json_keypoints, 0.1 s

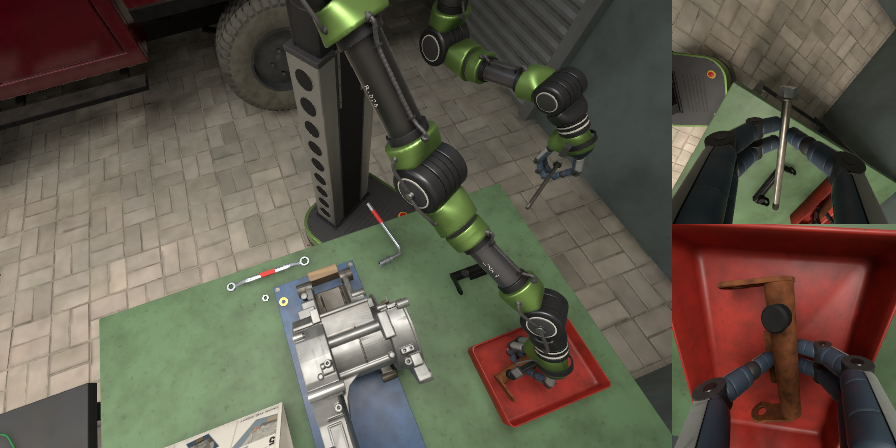R 721 -288 813, 8 -3 -100, -94 34 -9, 21, tips 0 -19 144, 12 20 146, -12 20 146. L 513 129 951, 14 0 -99, 99 1 14, 4, tips 0 10 143, 12 -11 145, -12 -11 145. Base. Camera 438 -588 1682, -32 30 -90, 75 66 -5
{"right": {"points": [711.0, -284.3, 932.2, 740.3, -295.2, 814.5, 701.4, -281.2, 810.9], "thumb": [0.0, -18.6, 143.9], "index": [11.5, 20.0, 145.6], "middle": [-11.5, 19.9, 146.0]}, "left": {"points": [496.1, 128.5, 1069.9, 524.5, 128.9, 952.7, 501.2, 128.7, 949.4], "thumb": [0.0, 10.0, 143.2], "index": [11.5, -10.6, 144.7], "middle": [-11.5, -10.6, 144.9]}, "base": [0.0, 0.0, 0.000]}

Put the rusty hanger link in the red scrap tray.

{"right": {"points": [711.1, -284.0, 924.5, 733.4, -292.4, 806.2, 708.9, -283.6, 803.9], "thumb": [0.0, 8.0, 130.0], "index": [11.5, 1.6, 139.2], "middle": [-11.5, 1.3, 138.8]}, "left": {"points": [495.5, 128.8, 1070.6, 522.2, 129.0, 953.1, 502.4, 128.8, 950.3], "thumb": [0.0, -9.8, 132.4], "index": [11.5, 7.5, 135.7], "middle": [-11.5, 8.0, 135.6]}, "base": [0.1, 0.1, 0.000]}
